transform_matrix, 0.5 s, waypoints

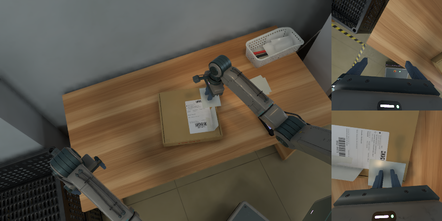R 658 -366 810, 8 16 -98, 87 -49 -1, 20. L 725 240 955, 0 0 -100, 0 -100 0, 110. Camera 312 163 1904, 36 -28 -89, -74 -67 -9
right matrix: 0.487 0.869 0.083 0.658 0.855 -0.494 0.156 -0.366 0.177 -0.006 -0.984 0.810; gripper: 0.020
left matrix: 1.000 0.000 -0.002 0.725 0.000 -1.000 0.001 0.240 -0.002 -0.001 -1.000 0.955; gripper: 0.110

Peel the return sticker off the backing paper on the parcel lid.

right matrix: 0.487 0.869 0.084 0.659 0.855 -0.494 0.156 -0.367 0.177 -0.004 -0.984 0.828
left matrix: 1.000 0.000 -0.002 0.724 0.000 -1.000 0.002 0.239 -0.002 -0.002 -1.000 0.955
